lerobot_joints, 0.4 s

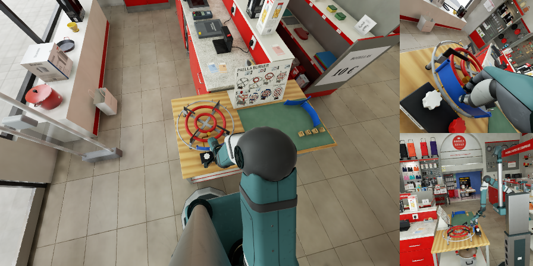R joints -86 47 128 -35 -11, 86 466 131, 12 6 -99, -8 100 5, 0, tips 15 41 124, 20 55 125, 4 54 125. Torso joints 843. Base. Head 77 66. Camera -47 232 921, 9 40 -91, 98 -22 0
{"j1.pos": -85.8, "j2.pos": 46.5, "j3.pos": 128.1, "j4.pos": -35.1, "j5.pos": -10.9, "grip.pos": 0, "thumb_x.pos": 14.8, "thumb_y.pos": 41.4, "thumb_z.pos": 124.5, "index_x.pos": 20.5, "index_y.pos": 54.9, "index_z.pos": 124.9, "middle_x.pos": 3.6, "middle_y.pos": 53.8, "middle_z.pos": 125.2, "t1.pos": 842.9, "forward.pos": 0.0, "left.pos": 0.0, "turn_left.pos": 0.0, "pan.pos": 77.3, "tilt.pos": 65.8}

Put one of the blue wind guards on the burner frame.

{"j1.pos": -85.8, "j2.pos": 48.2, "j3.pos": 127.3, "j4.pos": -36.1, "j5.pos": -10.9, "grip.pos": 0, "thumb_x.pos": 15.4, "thumb_y.pos": 59.8, "thumb_z.pos": 117.3, "index_x.pos": 19.9, "index_y.pos": 43.2, "index_z.pos": 120.1, "middle_x.pos": 4.8, "middle_y.pos": 45.7, "middle_z.pos": 121.2, "t1.pos": 842.9, "forward.pos": -0.1, "left.pos": 0.0, "turn_left.pos": 0.0, "pan.pos": 77.3, "tilt.pos": 65.8}
